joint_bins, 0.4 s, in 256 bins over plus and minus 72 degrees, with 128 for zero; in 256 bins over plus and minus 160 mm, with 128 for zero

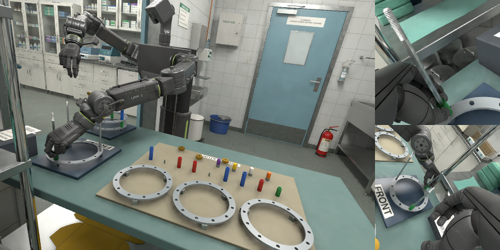R joints 120 19 -114 85 112 -43 12, 569 29 261, 0 0 -100, 65 76 0, 30, tips 12 18 105, 20 61 105, 5 61 105, -8 34 56, -17 33 50. L joints 80 33 -96 46 94 -31 27, 740 265 63, 11 -34 -93, -99 -16 -5, 6, tips 13 -29 104, 19 -48 105, 5 -48 105, -8 -36 47, -18 -35 43. Torso joints 739. Base. Camera 964 908 400, -76 -56 -33, -62 77 13

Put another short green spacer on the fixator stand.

128 128 128 128 128 128 128 93 128 128 128 128 128 128 128 128 128 128 128 128 128 128 128 127 127 129 126 129 128 126 0 127 135 130 129 124 129 128 126 129 128 128 128 128 128 128 128 128 128 128
